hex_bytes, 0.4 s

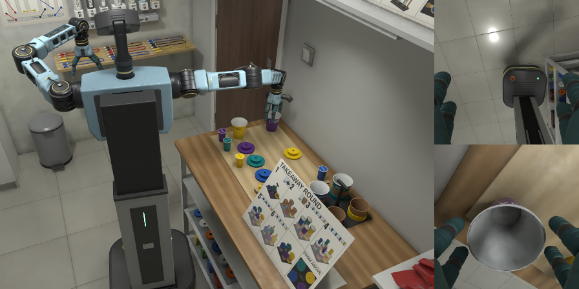R 310 1106 1706, -1 100 0, -45 -1 -90, 87, tips 19 -51 131, 19 52 131, -19 51 131, -19 -53 131. L -615 877 1726, 0 100 0, 97 0 23, 112, tips 19 66 131, 19 -66 131, -19 -66 131, -19 66 131. Base. Camera 1207, 1 61 79, 100 -2 0

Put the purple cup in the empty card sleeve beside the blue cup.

80680580B8008008007C380087680080075C8018007968018008B68017FB7FE7FD800800800000800800800800800800800800800800800800800800800
